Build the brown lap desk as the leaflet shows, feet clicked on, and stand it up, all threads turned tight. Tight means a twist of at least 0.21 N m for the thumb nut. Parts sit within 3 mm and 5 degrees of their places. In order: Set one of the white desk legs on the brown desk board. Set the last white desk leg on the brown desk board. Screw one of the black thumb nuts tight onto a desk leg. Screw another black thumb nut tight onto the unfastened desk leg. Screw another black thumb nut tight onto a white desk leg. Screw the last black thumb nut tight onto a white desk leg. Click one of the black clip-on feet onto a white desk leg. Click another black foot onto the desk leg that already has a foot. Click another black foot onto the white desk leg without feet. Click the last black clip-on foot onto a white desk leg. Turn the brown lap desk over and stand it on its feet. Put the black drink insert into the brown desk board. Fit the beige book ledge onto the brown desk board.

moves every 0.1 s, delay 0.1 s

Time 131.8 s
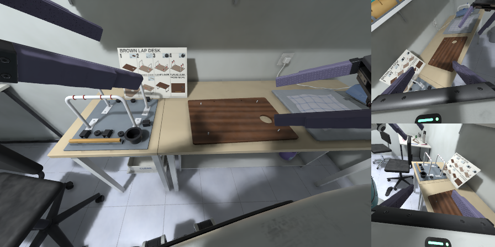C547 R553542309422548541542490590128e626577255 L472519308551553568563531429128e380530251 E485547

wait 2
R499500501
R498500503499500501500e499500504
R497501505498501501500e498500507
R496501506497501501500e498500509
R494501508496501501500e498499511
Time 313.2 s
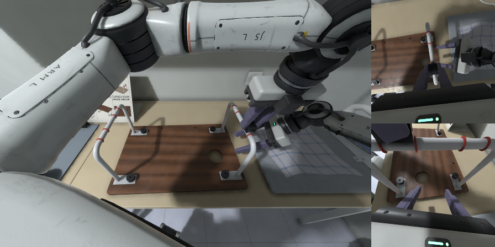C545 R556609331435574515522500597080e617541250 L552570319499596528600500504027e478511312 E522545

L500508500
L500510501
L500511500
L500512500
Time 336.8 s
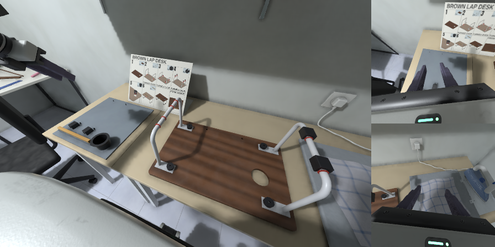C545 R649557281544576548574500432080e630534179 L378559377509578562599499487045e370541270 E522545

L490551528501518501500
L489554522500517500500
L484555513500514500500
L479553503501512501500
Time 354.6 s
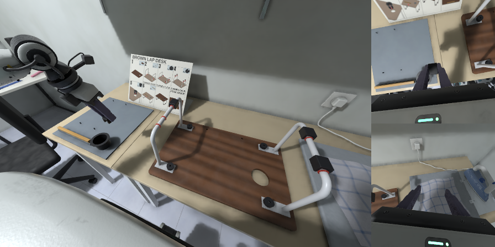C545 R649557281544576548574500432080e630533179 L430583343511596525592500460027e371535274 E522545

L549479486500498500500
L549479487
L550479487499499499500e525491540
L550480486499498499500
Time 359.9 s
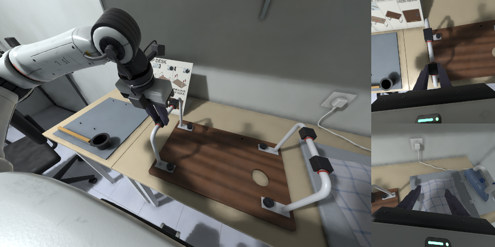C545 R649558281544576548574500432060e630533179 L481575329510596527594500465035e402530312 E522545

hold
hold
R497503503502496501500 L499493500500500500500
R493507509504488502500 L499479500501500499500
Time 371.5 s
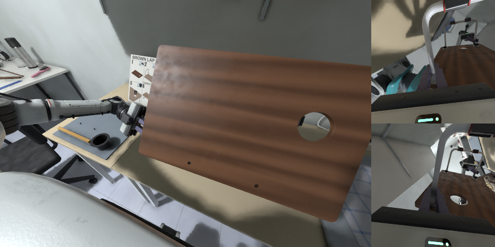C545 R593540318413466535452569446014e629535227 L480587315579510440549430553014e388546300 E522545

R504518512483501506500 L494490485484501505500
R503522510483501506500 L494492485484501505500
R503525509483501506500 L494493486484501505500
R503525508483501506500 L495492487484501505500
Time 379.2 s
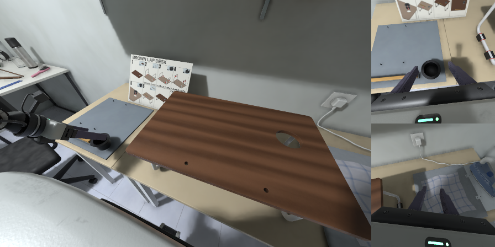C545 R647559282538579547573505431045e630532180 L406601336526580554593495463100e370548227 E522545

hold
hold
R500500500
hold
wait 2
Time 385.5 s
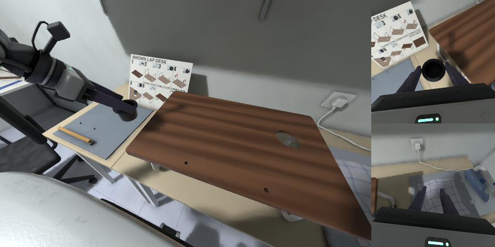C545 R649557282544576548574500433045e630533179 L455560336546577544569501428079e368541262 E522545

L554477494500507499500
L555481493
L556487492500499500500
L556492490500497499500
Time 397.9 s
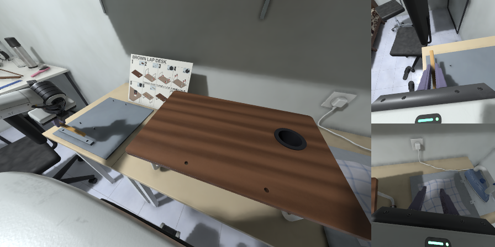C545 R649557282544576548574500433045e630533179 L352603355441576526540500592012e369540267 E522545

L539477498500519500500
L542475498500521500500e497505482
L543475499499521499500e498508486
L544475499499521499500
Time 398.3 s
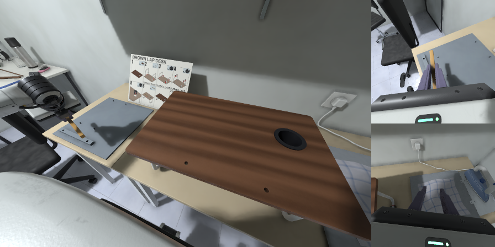C545 R649557282544576548574500433045e630533179 L372592354453576544569500573012e368543259 E522545

L545475498500521500500
L545474498500522500500
L545474498500522500500
L545475498500521499500
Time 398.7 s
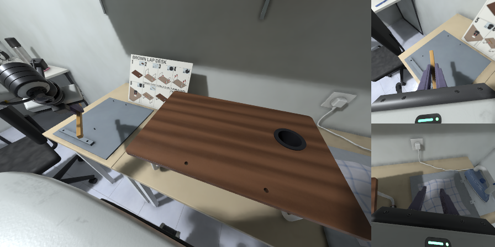C545 R649558282544576548574500433045e630533179 L389582353467576556587500550012e367544256 E522545

L545476497500521499500
L545476496500522500500e502502508
L546476495500522500500e502501511
L546477493499521500500e502500515
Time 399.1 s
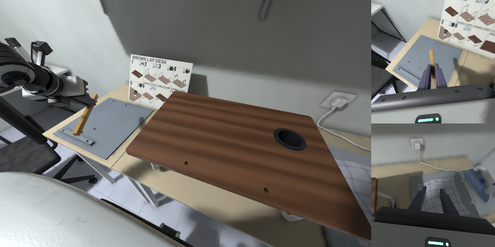C545 R649558282544576548574500433045e630533179 L409571352487576564598500519012e368544258 E522545

L546478491499521500500e501497514
L547479490500521499500e502495514
L548481488500521499500
L549481486500522500500
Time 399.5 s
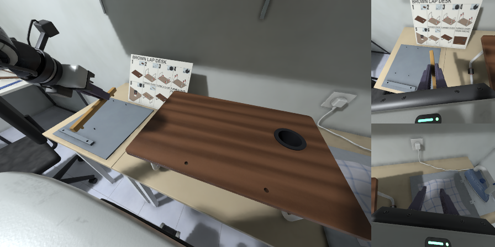C545 R649557282544576548574500433045e630533179 L433560347511576564599500483012e369541267 E522545

L550482484500522500500
L551483482500521499500
L551485479499521499500
L550486478499522500500
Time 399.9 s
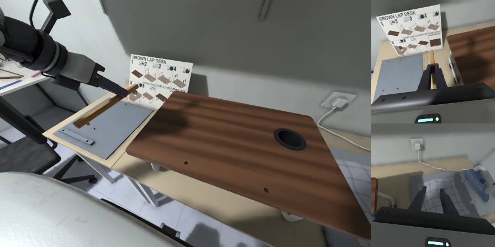C545 R649557282544576548574500433045e630533179 L453553340528576558590500456012e371537274 E522545

L549487477500522500500
L549490475500521499500
L548493473500521499500
L546495472500522499500e515483519
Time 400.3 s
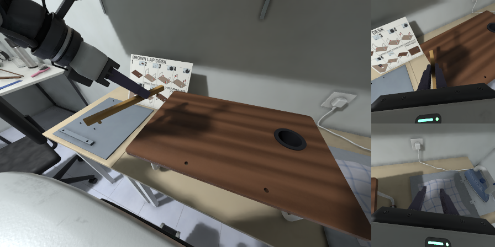C545 R649557282544576548574500433045e630533179 L475548329545577546570500429012e377530285 E522545

L545497471500522500500e515483519
L544498470500522500500
L543501468499521499500
L541503467499521499500
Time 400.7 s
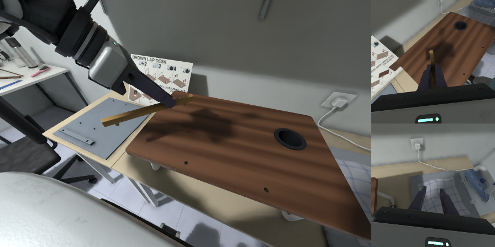C545 R649557282544576548574500433045e630533179 L495547316557577528543501410012e384523295 E522545

L540505466500522499500
L540506466500522499500e529489522
L539507465500521500500e532487522
L538508464500521500500
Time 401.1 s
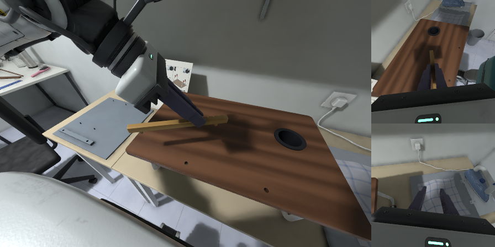C545 R649557282544576548574500433045e630533179 L513550301564577508511500401012e396518305 E522545

L538508464499521499500
L537508466499521499500
L533510469500520499500
L527512473500517500500
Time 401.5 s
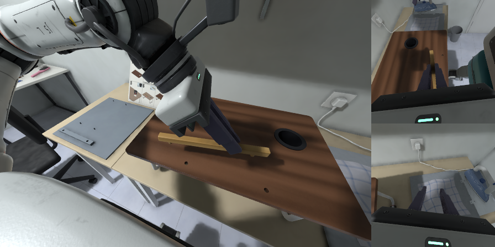C545 R649557282544576548574500433045e630533179 L529553285563577486479500402012e414515315 E522545

L518519482500510500500
L509523491500504499500e511506504
L503516497
hold
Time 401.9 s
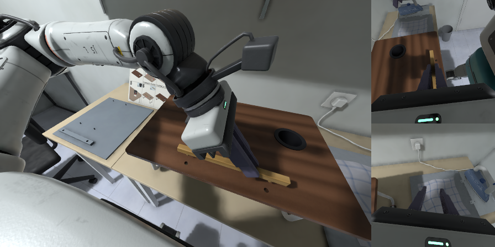C545 R649557282544576548574500433045e630533179 L536562278561576478466500406012e426518320 E522545

hold
hold
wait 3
L499502497
L498504494
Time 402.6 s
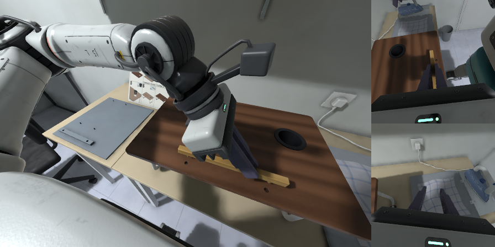C545 R649557282544576548574500433045e630533179 L536562278561576478466500406012e426518320 E522545

L498504492500500501500
L498503493
L499503496
L499503499
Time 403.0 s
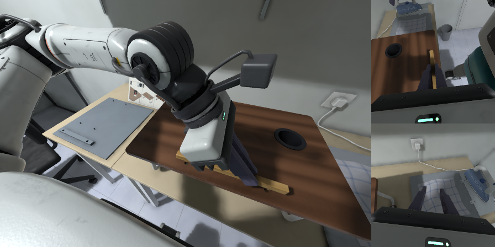C545 R649557282544576548574500433045e630533179 L535564275560577478466500406012e426517320 E522545

L500503500
L500504500
L500504500
L500504500
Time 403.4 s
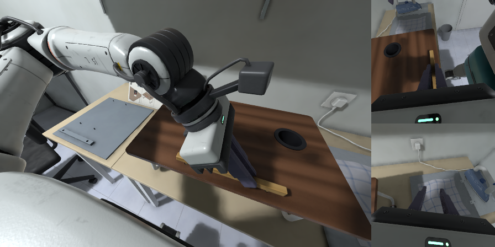C545 R649557282544576548574500433045e630533179 L535565275560577478466500406012e426518320 E522545

hold
hold
hold
L500502500
L500503500
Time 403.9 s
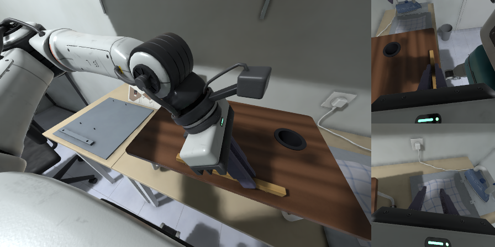C545 R649557282544576548574500433045e630533179 L535566275560577478466500406012e426518321 E522545

L500504500
L500504500
hold
hold
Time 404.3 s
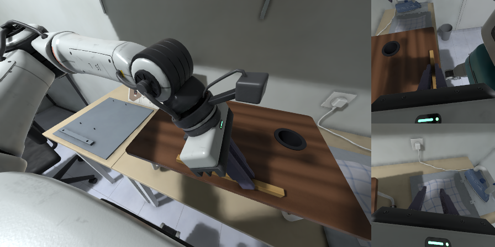C545 R649557282544576548574500433045e630533179 L535568275560577478466500406012e426519321 E522545

L500501500500500500540
L500501500500500500540
L500501500500500500540
L500501500500500500540
L500501500500500500540
L500500500500500500524
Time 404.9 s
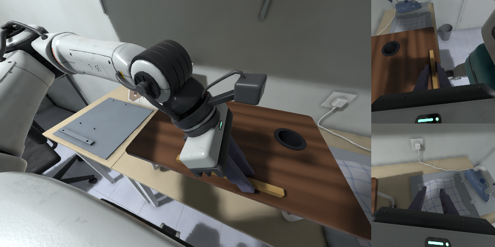C545 R649557282544576548574500433045e630533179 L535568275560577478466500406036e426519321 E522545

hold
hold
L500497500
L497485501
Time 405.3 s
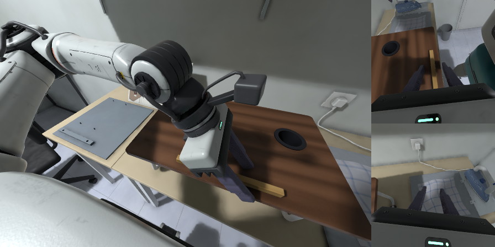C545 R649557282544576548574500433045e630533179 L535568275560577478466500406060e426519321 E522545

L491473503
L482469507
L472471510
L462478514
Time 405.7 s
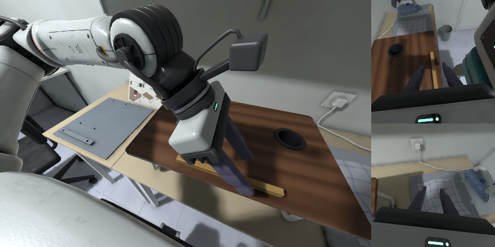C545 R649557282544576548574500433045e630533179 L529557277561577479466500406060e417517317 E522545

L455486516e452511479
L452489517e451513474
L454490517e456515473
L461492514e467512476
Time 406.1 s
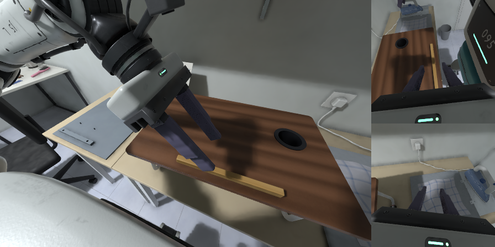C545 R649557282544576548574500433045e630533179 L510550285561576479466500406060e396523306 E522545

L471495510
L485498506
L495500502
hold
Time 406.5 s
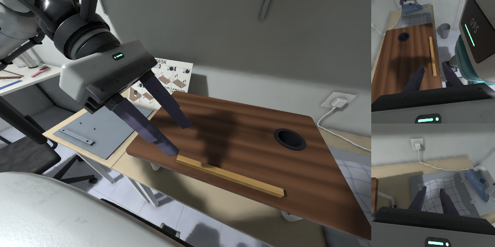C545 R649558282544576548574500433045e630533179 L500548288561576478466500406060e389526301 E522545

hold
hold
hold
hold
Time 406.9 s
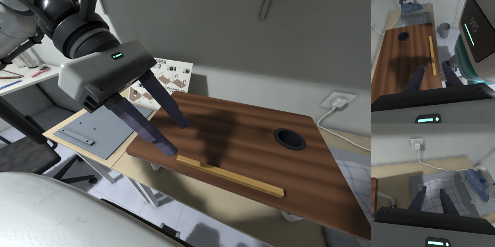C545 R649558282544576548574500433045e630533179 L499548288560577478466500406060e389526301 E522545

hold
hold
hold
hold
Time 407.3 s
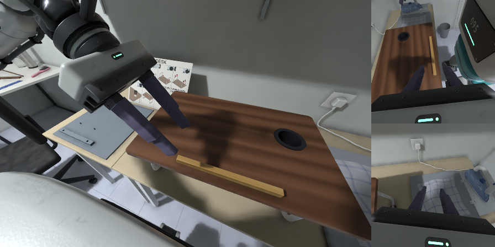C545 R649558282544576548574500433045e630533179 L499548288560577478466500406060e389526301 E522545

done
